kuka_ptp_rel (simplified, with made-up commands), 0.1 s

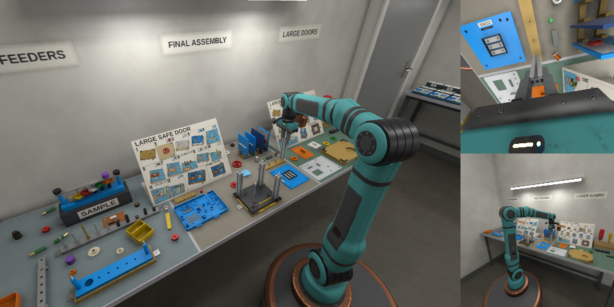R joints 34 -4 109 0 75 69, 512 -308 137, 0 0 -100, 97 -23 0, 21. Base. Camera 13 672 771, 56 -61 -56, -73 -68 1

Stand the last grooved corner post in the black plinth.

PTP_REL {A1 -0.16, A2 -0.41, A3 -1.50, A4 0.00, A5 1.91, A6 0.17}
GRIP(0.4)
